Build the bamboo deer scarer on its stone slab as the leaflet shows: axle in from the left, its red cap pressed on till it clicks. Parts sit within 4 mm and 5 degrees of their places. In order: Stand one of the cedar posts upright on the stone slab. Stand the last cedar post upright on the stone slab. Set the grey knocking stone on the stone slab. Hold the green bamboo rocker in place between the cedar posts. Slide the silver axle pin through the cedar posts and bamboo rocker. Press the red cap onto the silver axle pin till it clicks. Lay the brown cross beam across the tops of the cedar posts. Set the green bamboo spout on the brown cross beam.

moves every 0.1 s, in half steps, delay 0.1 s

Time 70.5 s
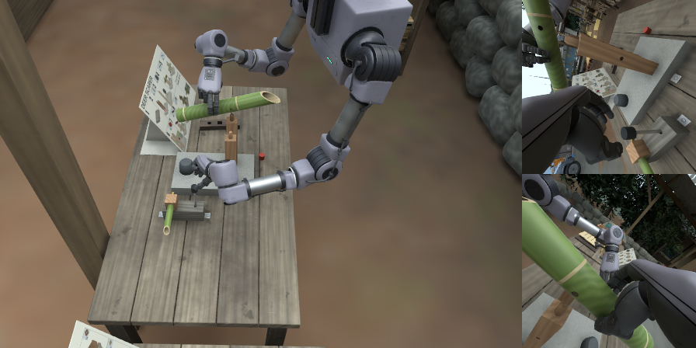C550 R472747525498599483494483402044t515515625i523573625m505574625r488543556l472540551e527745596 L461782473442582500499500400042t515482624i523425625m505425625r489460566l473462559e562745463

R498508473
R499502491
hold
hold
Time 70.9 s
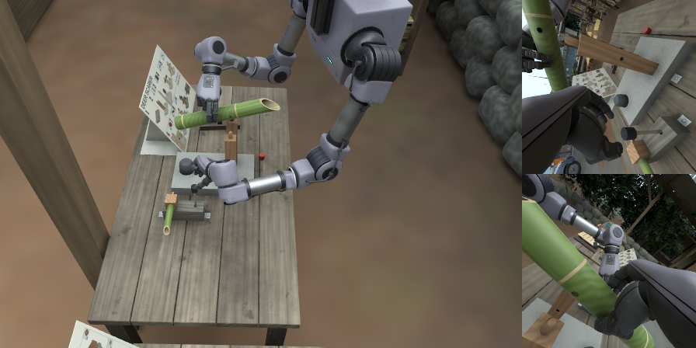C550 R472749519498599483494483402044t515515625i523573625m505574625r488543556l472540551e528746586 L461782473442582500499500400042t515482624i523425625m505425625r489460566l473462559e562745463

hold
R502508499503500501500 L496516500
R501520497506502503500 L488532500500498500500
R501532497 L487542501
R502542499503500501500 L487542501t500498500i500502500m500501500
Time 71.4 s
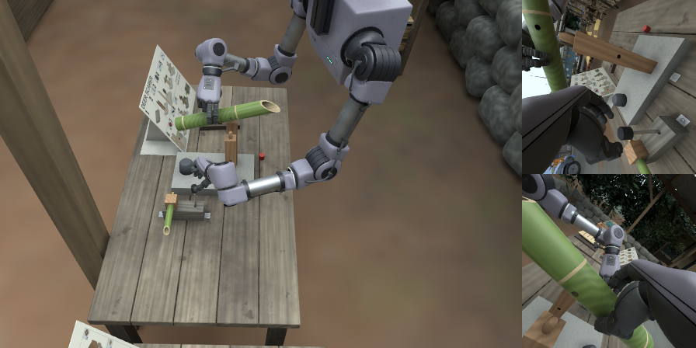C550 R472751519497599486494485401044t515515625i523573625m505574625r488543556l472540551e530747585 L460785473442582500500500400042t515482624i523425625m505425625r489460566l473462559e561745463

R500550500 L488532500t500495500i500505500m500505500
R500550500 L495518499499500498500
R500552500 L497508499t500496500i500505500m500505500
R500556500 Lt500496500i500505500m500505500
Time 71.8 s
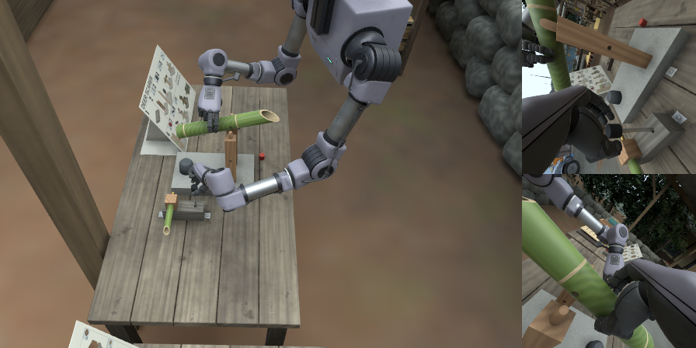C550 R472760519497599487494487401044t515515625i523573625m505574625r488543556l472540551e535748585 L458792473443582500500500400037t515479624i523428625m505428625r489460566l473462559e558744464

R500560500 Li500505500m500505500
R500562500 Lt500497500i500505500m500505500
R500564500 Lt500496500i500505500m500505500
R500562500 Lt500496500i500505500m500505500
